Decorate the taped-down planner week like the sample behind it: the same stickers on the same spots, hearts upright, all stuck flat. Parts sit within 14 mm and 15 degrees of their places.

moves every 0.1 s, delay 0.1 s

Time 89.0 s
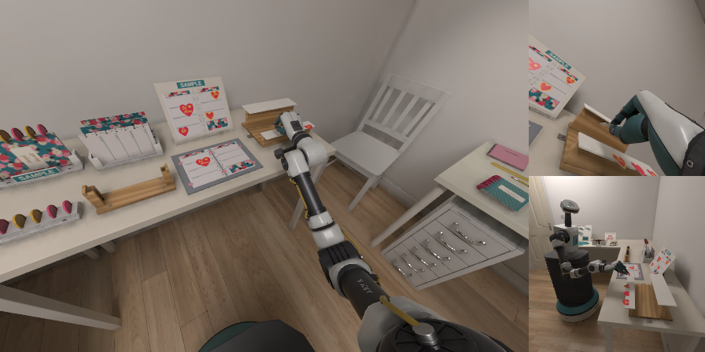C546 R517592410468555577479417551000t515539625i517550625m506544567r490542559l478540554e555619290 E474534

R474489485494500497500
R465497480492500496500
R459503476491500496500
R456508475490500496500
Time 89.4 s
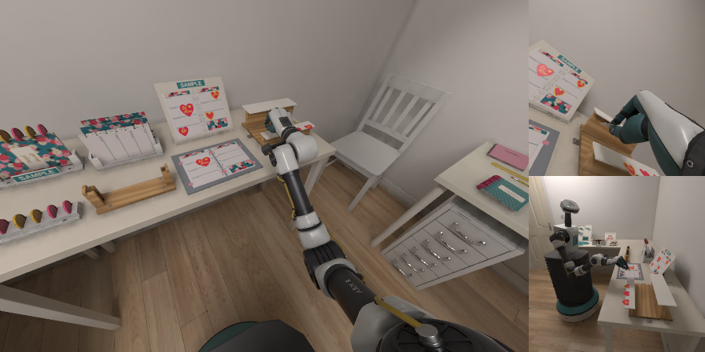C546 R504591402471564571475424559000t515540625i517551625m506544567r490542559l478540554e542622289 E474534

R455512475490500496500
R457514476490500496500
R461517478491500496500
R466520480492500496500
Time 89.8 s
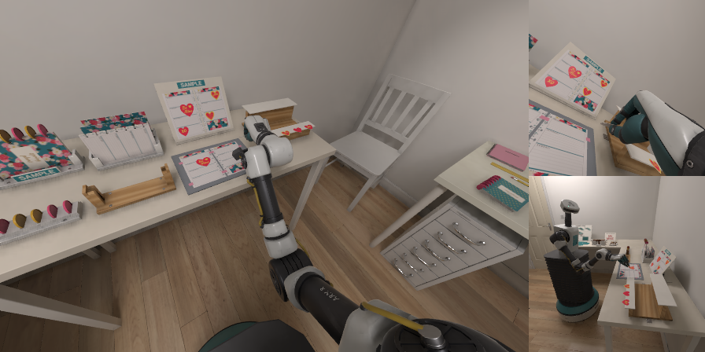C546 R488597393475574562472433569000t515540625i517551625m506544567r490542559l478540554e525623285 E474534

R472522484493500497500
R478523488494500498500
R486522492496500499500
R492520494
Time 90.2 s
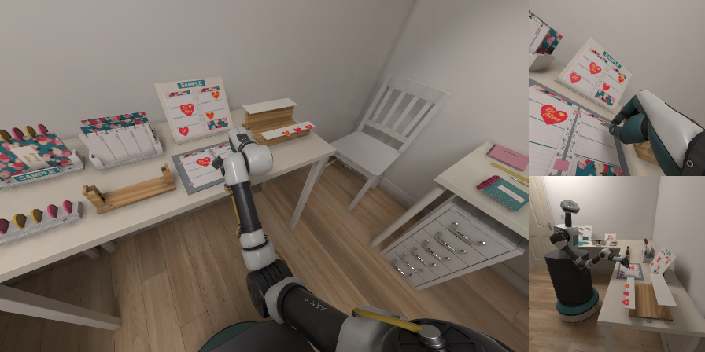C546 R477609387478581554469442575000t515540625i517551625m506544567r490542559l478540554e511624277 E474534

R496515496499499500500
R498510498
R499505499500500500500
hold
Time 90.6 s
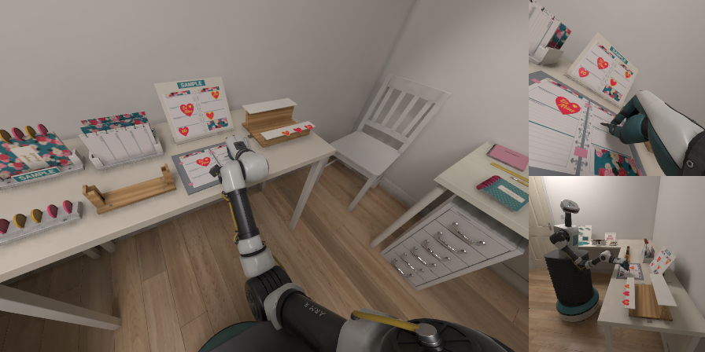C546 R475614386478582553469443576000t515540625i517551625m506544567r490542559l478540554e511625275 E474534

hold
hold
R499497501494500497500t501504499i500498499
R498497503488500495500t500499500i500501500
R498498503485500494500t500498500i500502501
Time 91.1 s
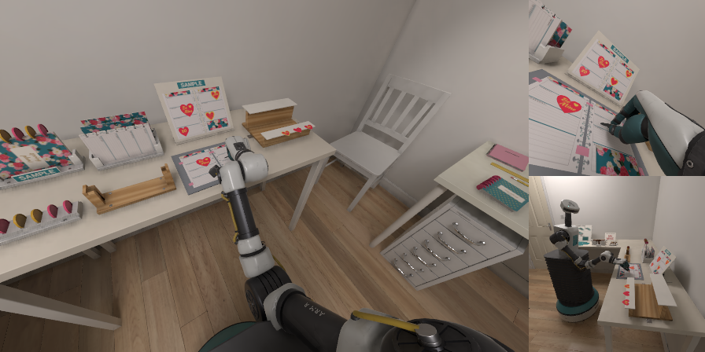C546 R475614387480585548468448579000t515539625i517551625m506544567r490542559l478540554e510623279 E474534

R499503500484500493500t500496500i499505501
R500503498485500493500t500493499i498513501m500500502r500499502l500500501
R500503498485500493500t500492499i498514500m500499505r500498503l500500502
R500502498484500493500t500497500i499508499m500499505r500499505
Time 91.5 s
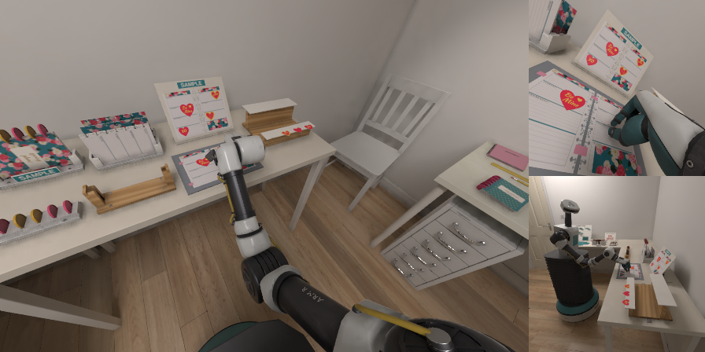C546 R475616386489596527464470588003t515533625i516557627m506544568r490541560l478540555e507616287 E474534

R501501497484500493500t500502500i500501499m500500502l500500502
R500501498484500493500m500500502r500500502
R500501499486500494500i500498500m500500502r500500502l500500502
R500499500491500496500
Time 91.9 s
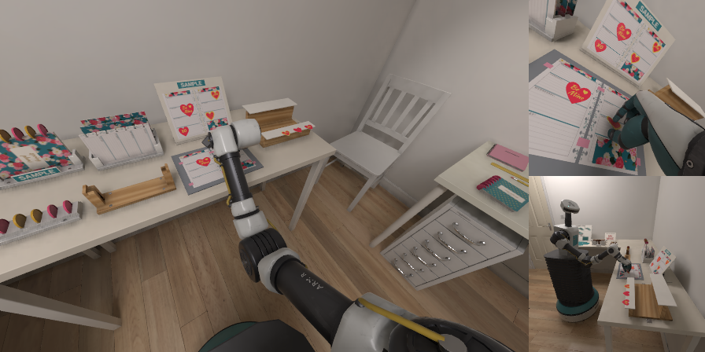C546 R476618385498600504462496592005t515533624i515561625m506544572r490540565l478540557e505607295 E474534

Rt501503499i501497499l501499502
Rm500500499r500500498l501499500
Ri500497499m500500498
Rt500501500i500498500l500500499
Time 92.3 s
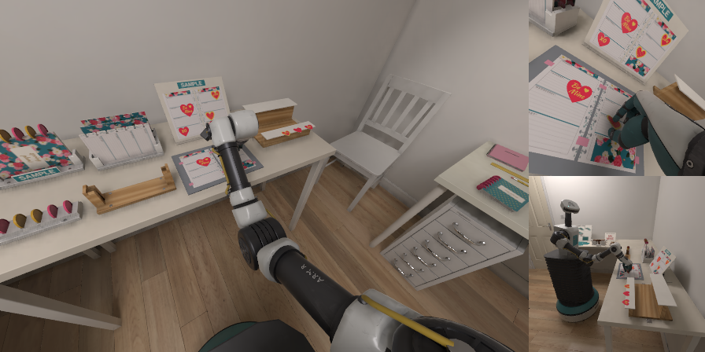C546 R476618385501600498462502592004t515534624i516562625m507544573r490540565l479539558e505605296 E474534

R500501496498500499500i500499500m500500501r500500501
R501502495497500499500t500498500i500501500r500500502l500500501
R501503494t500496500i500503500
R502503493t500494500i500504500
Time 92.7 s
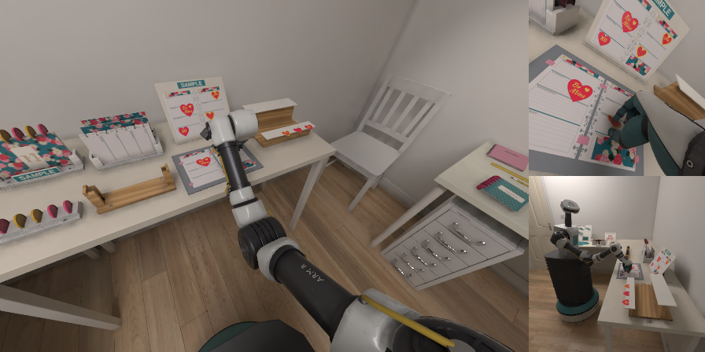C546 R476618384501600496462504592007t515533624i515564626m507544573r491540565l479539558e505605297 E474534

R502503492499500499500t500491500i500506499
R502501492m500500501
R502501491t500496500l500500501
R503500490t500499500
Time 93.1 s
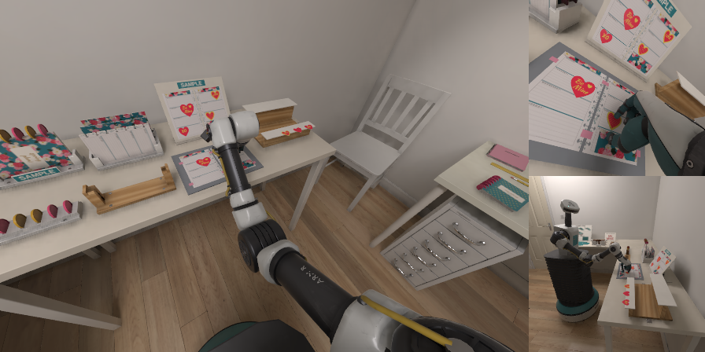C546 R477618382502600496462505592019t515524624i515572625m507544574r491540566l479539559e505607295 E474534

R502495492
R501488496i500498500
R499476499i500498500
R499470499
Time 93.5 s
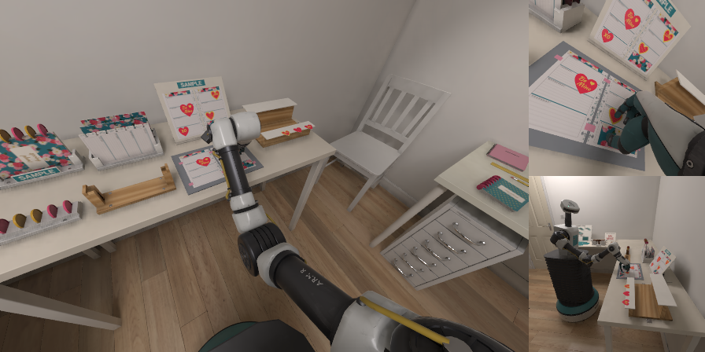C546 R478616380502600495462505592019t515523624i515571625m507544574r490540566l479539560e505606295 E474534

R499479499
R500491499
hold
hold
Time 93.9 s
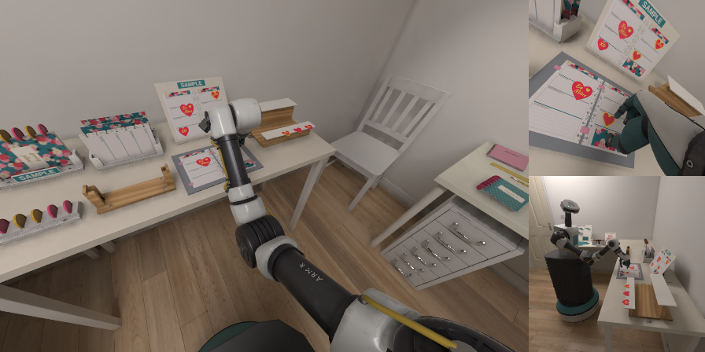C546 R478609380502600495462505592019t515523624i515570625m507544574r490540566l479539560e504604297 E474534

R506490500503502501500t500504500i500497500
R514482503506504503500
R523481506510507504500t501500500i500499500
R529485508514508505500t500504499i500497499m500500499r500500499l500500499
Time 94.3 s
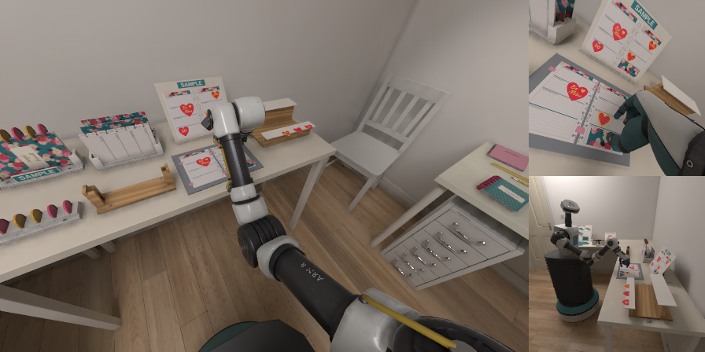C546 R482605381499600501466499594014t515526624i515568625m507544574r490540566l479539560e507606298 E474534

R532488509516508506500t500501500i500499500m499500500r499500500l501500500
R533490510516507506500t500503500i500498500
R533493511516506505500t500506499i500495499m500500498r500500498l500500498
R534495511517505505500t500499500i499500500m500500501r500500501l499500500
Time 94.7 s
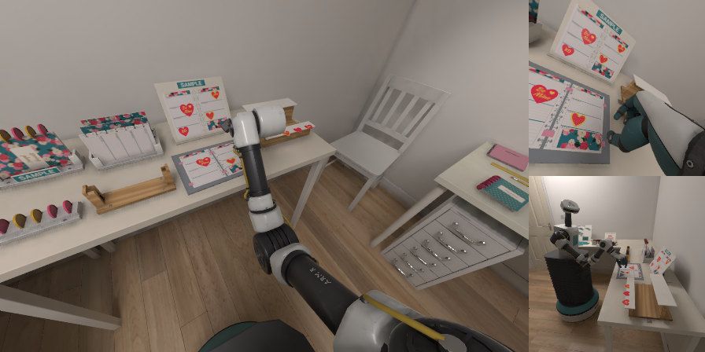C546 R494601386493597521476477595012t515528624i516567625m506544574r490540566l479539559e516612296 E474534

R534495510518504504500i499501501m500500501r500500501l500500501
R535495510518502504500
R535497511518500504500
R536498513518498504500
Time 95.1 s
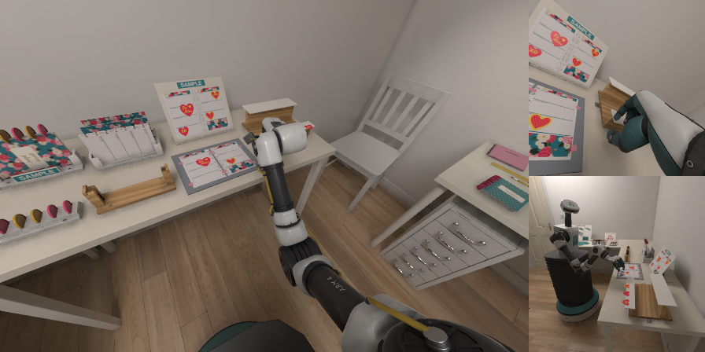C546 R511598393488586549484450585013t515527624i515567626m506543574r490540566l479539560e540622290 E474534

R535499515517496504500
R534500517517493504500
R532503518516492504500
R529505520515491503500
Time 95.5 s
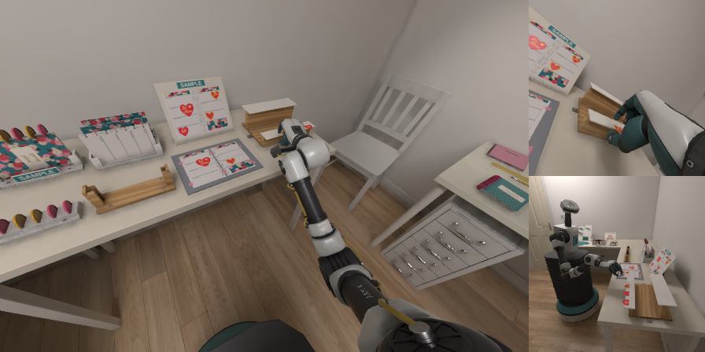C546 R525599400479571567482430569013t515527624i515567626m506543574r490540566l479539560e565620285 E474534

R523508522513492503500
R518510523511495503500
R510511521508497503500
R503510518505499502500
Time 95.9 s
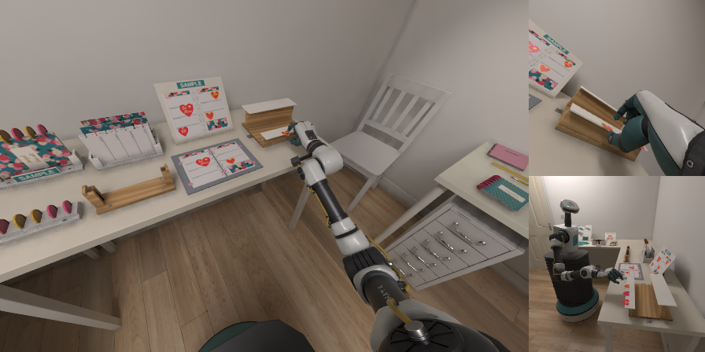C546 R534603410470558576479418554013t515527624i515567626m506543574r490540566l479539560e571616287 E474534

R498508512503499501500
R497505507
R498502503
hold
